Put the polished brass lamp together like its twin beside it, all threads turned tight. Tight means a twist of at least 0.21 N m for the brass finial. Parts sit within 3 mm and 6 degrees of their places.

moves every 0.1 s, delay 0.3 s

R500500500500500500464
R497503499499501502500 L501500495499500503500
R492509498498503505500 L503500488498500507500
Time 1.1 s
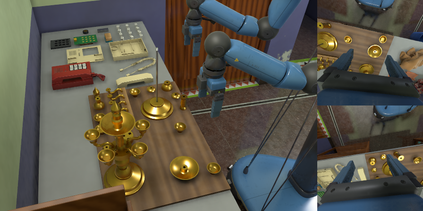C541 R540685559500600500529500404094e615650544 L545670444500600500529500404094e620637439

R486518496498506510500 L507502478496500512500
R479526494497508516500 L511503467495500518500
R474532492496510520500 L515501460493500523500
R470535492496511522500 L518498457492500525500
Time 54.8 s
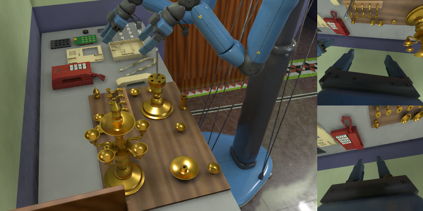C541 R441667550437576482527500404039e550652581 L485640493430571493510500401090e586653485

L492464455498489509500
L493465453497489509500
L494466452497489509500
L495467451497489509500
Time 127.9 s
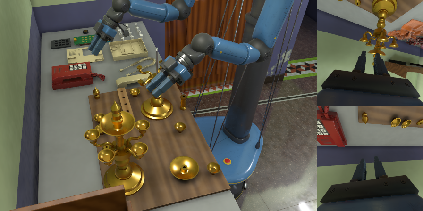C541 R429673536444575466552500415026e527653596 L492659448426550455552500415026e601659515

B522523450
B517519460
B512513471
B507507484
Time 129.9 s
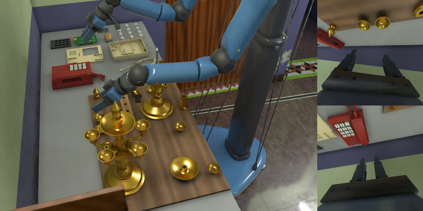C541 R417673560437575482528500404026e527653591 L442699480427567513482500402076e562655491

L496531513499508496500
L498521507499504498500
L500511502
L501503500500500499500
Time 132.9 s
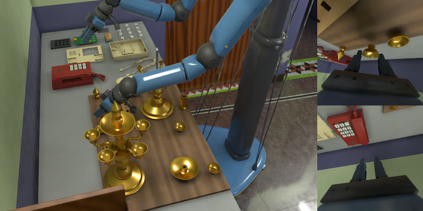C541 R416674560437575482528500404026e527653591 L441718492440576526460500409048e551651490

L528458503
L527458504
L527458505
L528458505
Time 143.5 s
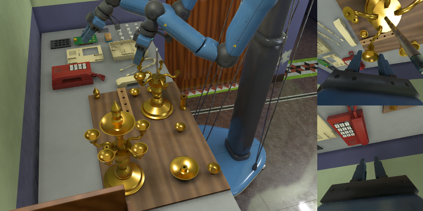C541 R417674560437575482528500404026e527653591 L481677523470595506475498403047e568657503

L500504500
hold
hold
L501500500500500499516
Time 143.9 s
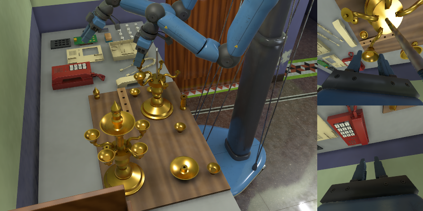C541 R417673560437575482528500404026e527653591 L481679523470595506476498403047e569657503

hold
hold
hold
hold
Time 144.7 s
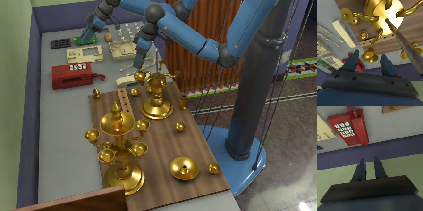C541 R417673560437575482528500404026e527653591 L481680523471595506476498403063e569657503

L498482479
L497485470500500501513
L501492464
L508499461
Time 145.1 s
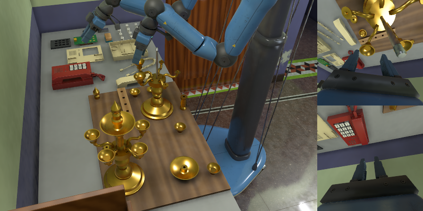C541 R417673560437575482528500404026e527653591 L481672520471595506475498403063e566657503

L516506459501500500500
L522511457
L527516457
L529519459
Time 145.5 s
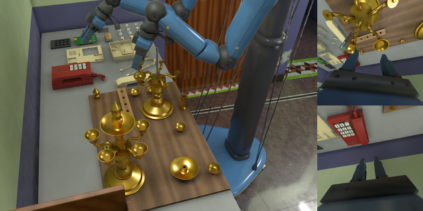C541 R417674560437575482528500404026e527653591 L482669506470595506475499403064e566657499

L531520460499500501500
L531520461
L532521462
L532522463500499500500
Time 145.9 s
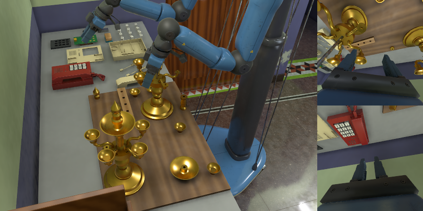C541 R417673560437575482528500404026e527653591 L493676487470595507475500403076e579660495

L532522463
L532523463500500500500
L533523464
L533523464
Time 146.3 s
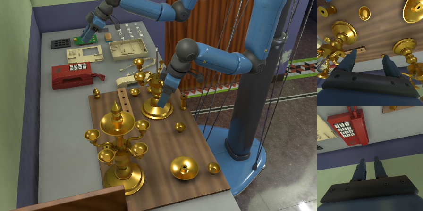C541 R417673560437575482528500404026e527653591 L509686469468595507476499403076e592660498

L533523464
L532523464
L533524465
L533525465500500500500
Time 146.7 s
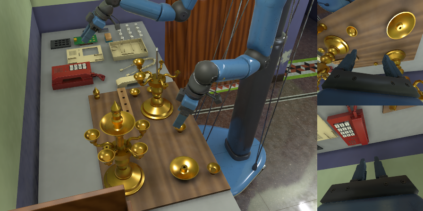C541 R417673560437575482528500404026e527653591 L523696453468594508475500403076e597660503

L533526466
L533527467
L531529471499499500500
L528531476
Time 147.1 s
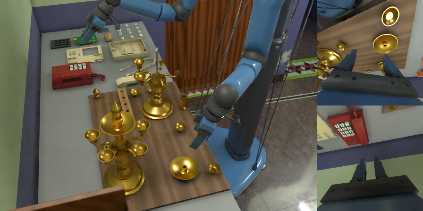C541 R417673560437575482528500404026e527653591 L538707438467594509475500403076e595660503

L522528483500500500500
L514523490
L506514495
L502506499
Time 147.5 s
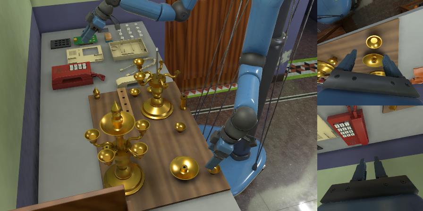C541 R417673560437575482528500404026e527653591 L549718427466594508476500403076e592660499

hold
hold
L500500500
L500504500
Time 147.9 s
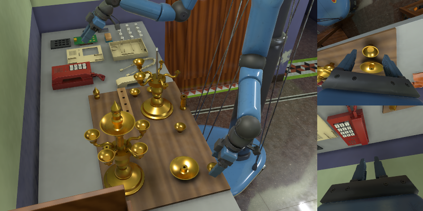C541 R417673560437575482528500404026e527653591 L553725424467594509476500403076e591660497

L499507500
L499509500
L500509500500500500460
L500506500500500500460
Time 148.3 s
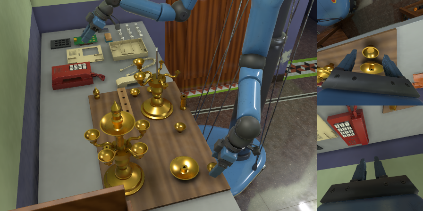C541 R417673560437575482528500404026e527653591 L553727425467594508476500403076e591660497

L500503500500500500460
hold
hold
L500500499500500500460
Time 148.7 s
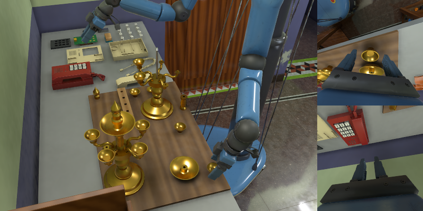C541 R417673560437575482528500404026e527653591 L553730424467594509476500403076e591660496

L500500500500500500460
L500500500499500500490
L500500500500500500490
L500500500500500500490
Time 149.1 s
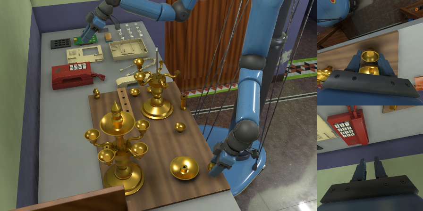C541 R417673560437575482528500404026e527653591 L553730424467594509476500403048e591660496

hold
hold
L499493501
L497484504
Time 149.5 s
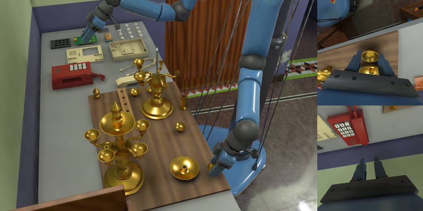C541 R417673560437575482528500404026e527653591 L553730424467594508476500403048e591660496

L493475511500501500500
L488467518
L484462522500502500500
L481459526
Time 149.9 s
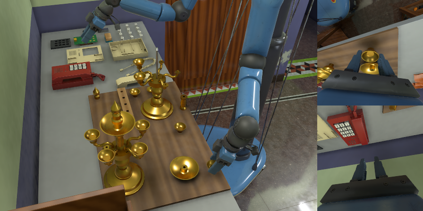C541 R417673560437575482528500404026e527653591 L552725426467594508476500403048e591660497

L480459527501502501500
L480460528501502501500
L480462530501502500500
L480463533501502500500
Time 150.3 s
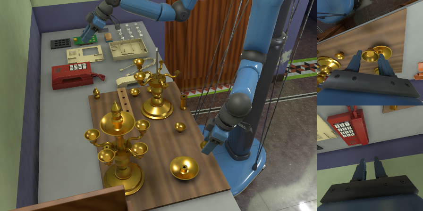C541 R417673560437575482528500404026e527653591 L545709436468594508473499404048e594660504

L481466536501502501500
L482469540500502501500
L483473543500502500500
L485477545501502500500
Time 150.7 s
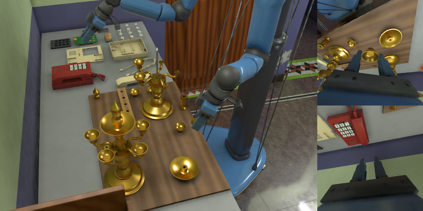C541 R417673560437575482528500404026e527653591 L536692449468594510471500404048e597660507

L486481547501502501500
L487485549501502501500
L487488550501502500500
L486489550501503500500
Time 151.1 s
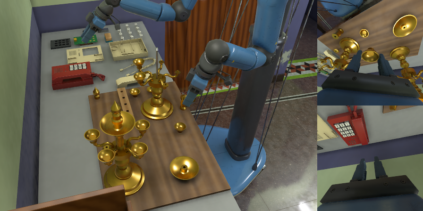C541 R417673560437575482528500404026e527653591 L530682466468594510468499405048e603659508

L485491550
L484492551501502500500
L483492551501502500500
L481493550501503500500
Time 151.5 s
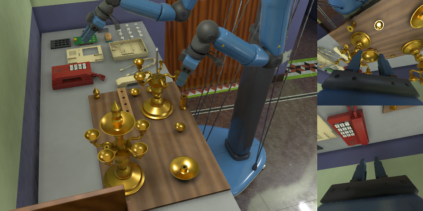C541 R417673560437575482528500404026e527653591 L523675490468594511465499406048e609658504

L478495550
L477497549501502500500
L477500546501502501500
L479502542500502501500
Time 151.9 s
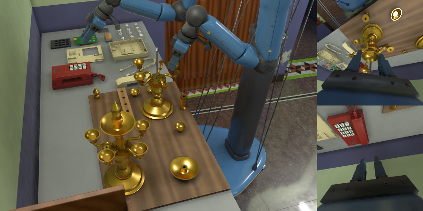C541 R417673560437575482528500404026e527653591 L516672512469594512462499407048e603660497

L485505531500502500500
L490507519
L495505509
hold
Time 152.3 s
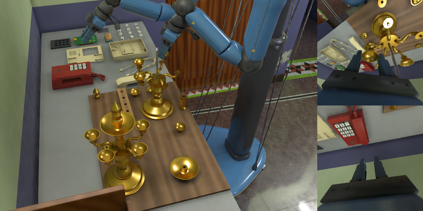C541 R417673560437575482528500404026e527653591 L507673530469594513460499408048e589660498

hold
hold
L500501500
L500502500498500501500
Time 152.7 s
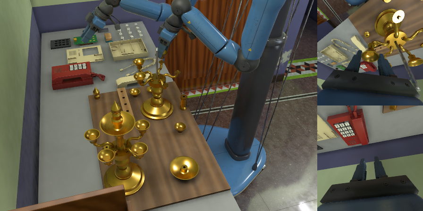C541 R417673560437575482528500404026e527653591 L505674534469594514459500409048e586660500

L501504500497500501500
L501505500497500501500
L501505500
L500506500
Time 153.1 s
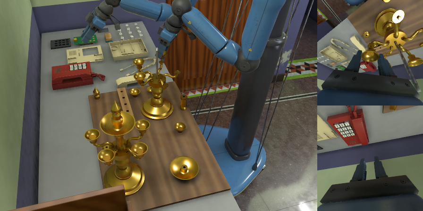C541 R417673560437575482528500404026e527653591 L505675534468594513459499409048e587660500

L500506499
L500505499
L500505500
L500504500
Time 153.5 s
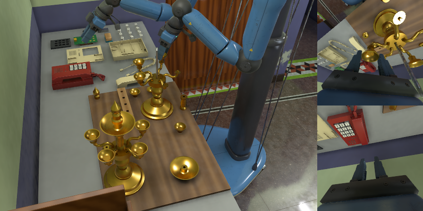C541 R417673560437575482528500404026e527653591 L505677534467594510459496409048e588660499

hold
hold
L500500499500500500516
hold
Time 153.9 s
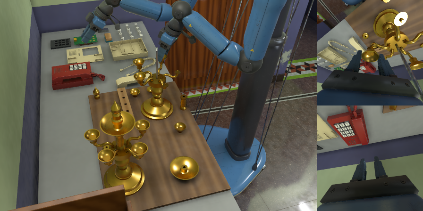C541 R417673560437575482528500404026e527653591 L505679534467594510459496409048e589660499

hold
hold
L500500500
hold
hold
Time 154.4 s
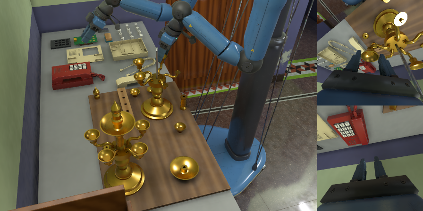C541 R417673560437575482528500404026e527653591 L505679534467594511459496409052e589660499

L500494500
L501486500
L504484496500497501500
L510488490501493503500
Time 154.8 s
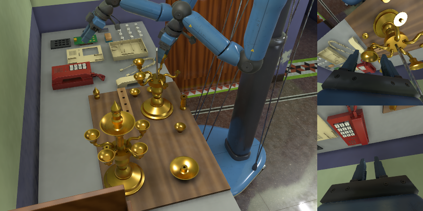C541 R417673560437575482528500404026e527653591 L505679534467594510459496409064e589660499

L520497481503488506500
L530505473504484508512
L536512470503485508500
L537517473502490506500
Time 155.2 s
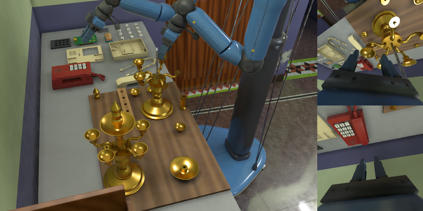C541 R416674560437575482528500404026e527653591 L507674532465593509464496407064e590660498

L531522476501494503500
L522526477500495502500
L512532473500494503500
L505537466501492505500
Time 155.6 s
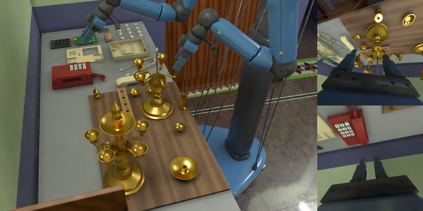C541 R417673560437575482528500404026e527653591 L523680519453588505485498401076e616656487

L501538461501489506500
L497538459501488507500
L494538459500487507500
L492538459500487507500
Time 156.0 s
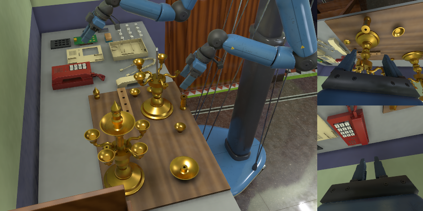C541 R416674560437575482528500404026e527653591 L528695505448586501496498400076e635649486

L492537461499487507500
L492537462499488506500
L494531471499491505500
L496523481499494503500
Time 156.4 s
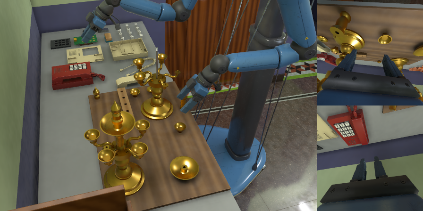C541 R417673560437575482528500404026e527653591 L525711488440580491515500401076e638647502

L498514490499497502500
hold
hold
hold
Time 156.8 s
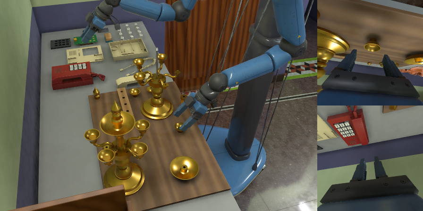C541 R417674560437575482528500404026e527653591 L523723478437576483526500404076e632650511

hold
hold
L500504500
L500508500
L500509500
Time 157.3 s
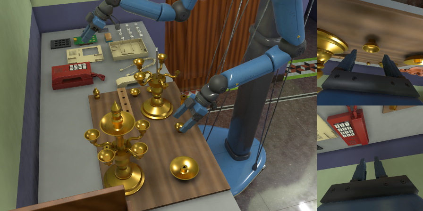C541 R417673560437575482528500404026e527653591 L523724477437575482527500404076e631650511

L500508500500500500460
L500507500501500500460
L500504500500500500460
L500501500500500500460
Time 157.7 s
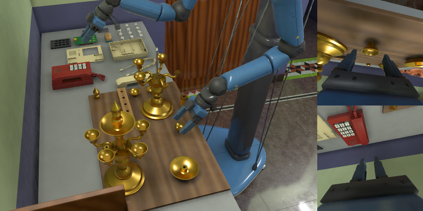C541 R417673560437575482528500404026e527653591 L523727476437575482527500404076e630651511

L500500501500500500460
L500500500500500500490
L500500500500500500490
L500500500500500500490
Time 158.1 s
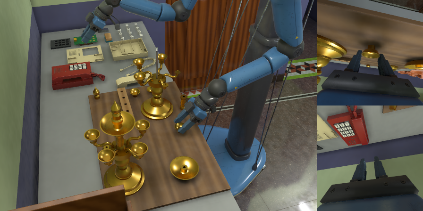C541 R417673560437575482528500404026e527653591 L523729477437575482527500404048e629651511

hold
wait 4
L500490501500499500500
L500479501
L499467503500498500500
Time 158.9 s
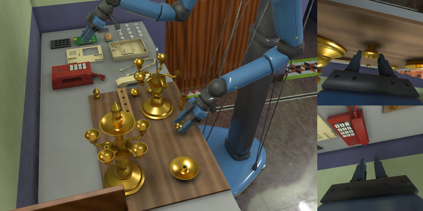C541 R417673560437575482528500404026e527653591 L523729477437575482527500404048e629651510

L497456505500496500500
L496449506500494500500
L496447507500494500500
L496446507500494500500
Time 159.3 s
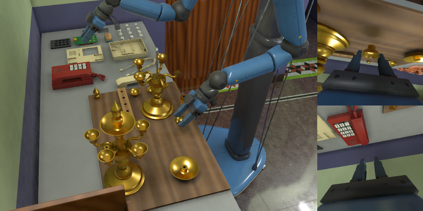C541 R417673560437575482528500404026e527653591 L523721477437575481529500404048e632650510

L495447507500493500500
L492449508500491500500
L489451509500489500500
L485460509500486500500
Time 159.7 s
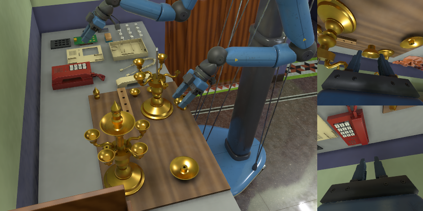C541 R417673560437575482528500404026e527653591 L521695481440576475539500408048e636648502

L481470510500484500500
L478480513500484500500
L478489515500484500500
L484499512500488500500
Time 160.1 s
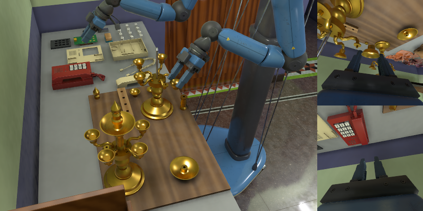C541 R417673560437575482528500404026e527653591 L516675484445575464555500417048e626653492

L491507508500493500500
hold
L500502500
hold
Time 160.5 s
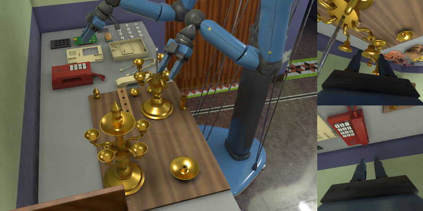C541 R416674560437575482528500404026e527653591 L508672490454575453571500430048e606659493

hold
hold
L501502500502500500500
L502504499504500501500
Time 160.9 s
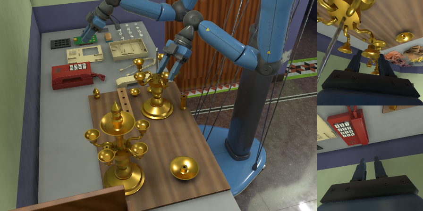C541 R417673560437575482528500404026e527653591 L508673490454575453572500430048e604659493

L501504499503500502500
L501504499
L501506500
L500506500
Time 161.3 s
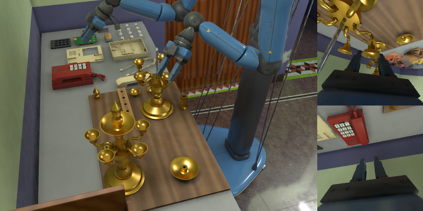C541 R416674560437575482528500404026e527653591 L508675490453576455572503431048e606659493

L499505501
L500506501
L501505500
hold
